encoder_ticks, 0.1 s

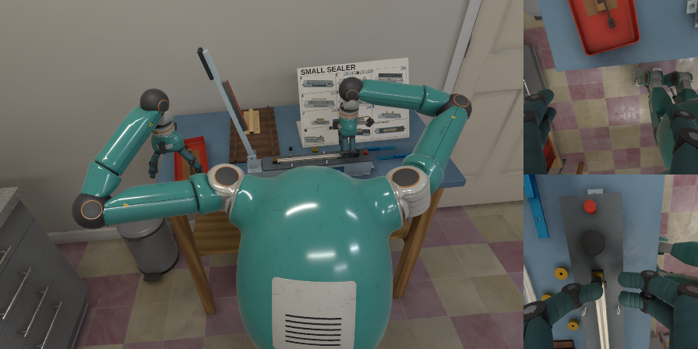R joints 121 64 -61 124 111 -99 -98, 385 -108 92, -1 1 -100, -99 -15 1, 15, tips 0 -17 130, 12 15 130, -12 15 130. L joints 127 146 -55 137 -45 115 -60, 183 404 173, 0 0 -100, 0 -100 0, 126, tips 0 75 145, 12 -74 147, -12 -74 147. Torso joints 355. Base. Camera -555 18 826, 74 13 -66, 11 -99 -8
3420,2777,1359,3458,3309,923,928,15,0,-17,130,12,15,130,-12,15,130,3498,3715,1420,3604,1535,3362,1366,126,0,75,145,12,-74,147,-12,-74,147,355,0,0,2048

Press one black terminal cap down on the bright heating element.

3412,2776,1356,3463,3300,928,929,15,0,-17,130,12,15,130,-12,16,130,3498,3714,1420,3604,1535,3362,1366,126,0,75,145,12,-74,147,-12,-74,147,355,0,0,2048
